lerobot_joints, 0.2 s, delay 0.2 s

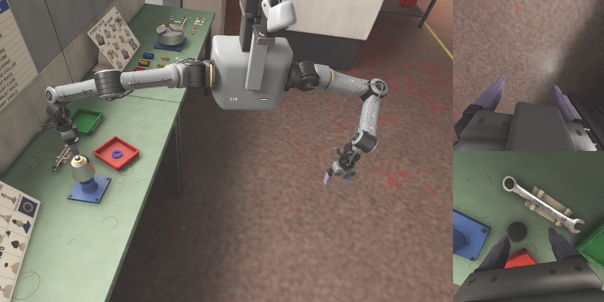R joints 111 58 108 70 59 23 19, 112 -807 986, 0 0 -100, -87 -49 0, 78. L joints -10 81 -11 119 -75 -18 116, 298 444 917, 0 0 -100, 0 -100 0, 94. Torso joints 498. Base. Camera 1147 -259 2043, -68 12 -72, 9 99 8
{"right_j1.pos": 111.4, "right_j2.pos": 57.7, "right_j3.pos": 107.9, "right_j4.pos": 69.6, "right_j5.pos": 58.8, "right_j6.pos": 22.6, "right_j7.pos": 18.8, "right_grip.pos": 83, "left_j1.pos": -10.2, "left_j2.pos": 81.2, "left_j3.pos": -11.1, "left_j4.pos": 118.7, "left_j5.pos": -75.1, "left_j6.pos": -17.8, "left_j7.pos": 116.4, "left_grip.pos": 100, "t1.pos": 498.5, "forward.pos": 0.0, "left.pos": 0.0, "turn_left.pos": 0.0}

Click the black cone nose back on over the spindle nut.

{"right_j1.pos": 103.7, "right_j2.pos": 53.6, "right_j3.pos": 107.6, "right_j4.pos": 71.7, "right_j5.pos": 64.8, "right_j6.pos": 16.7, "right_j7.pos": -7.2, "right_grip.pos": 83, "left_j1.pos": -10.3, "left_j2.pos": 81.3, "left_j3.pos": -11.0, "left_j4.pos": 118.7, "left_j5.pos": -75.1, "left_j6.pos": -17.7, "left_j7.pos": 116.4, "left_grip.pos": 100, "t1.pos": 498.5, "forward.pos": 0.0, "left.pos": -0.1, "turn_left.pos": 0.0}
